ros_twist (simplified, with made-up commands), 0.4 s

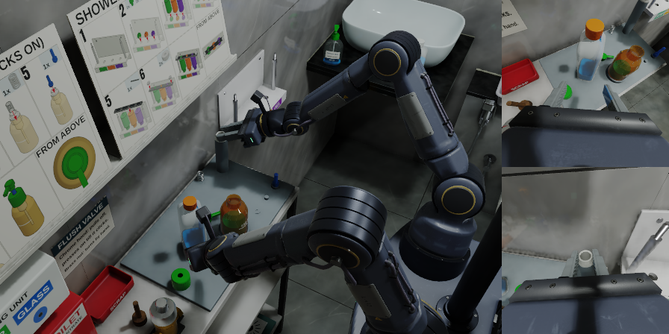R 681 -191 154, 87 22 -44, 24 -97 0, 26. L 520 161 149, 57 -42 -71, -59 -81 1, 70. Base. Camera 100 729 1098, 34 -63 -70, -88 -48 1

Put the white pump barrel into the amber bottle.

right_twist: {linear: {x: 0.000, y: -0.001, z: 0.072}, angular: {x: 0.00, y: 0.00, z: 0.00}}
right_gripper: {position: 0.023}
left_twist: {linear: {x: 0.000, y: 0.000, z: 0.000}, angular: {x: 0.00, y: 0.00, z: 0.00}}
left_gripper: {position: 0.071}
cmd_vel: {linear: {x: 0.000, y: 0.000}, angular: {z: 0.000}}
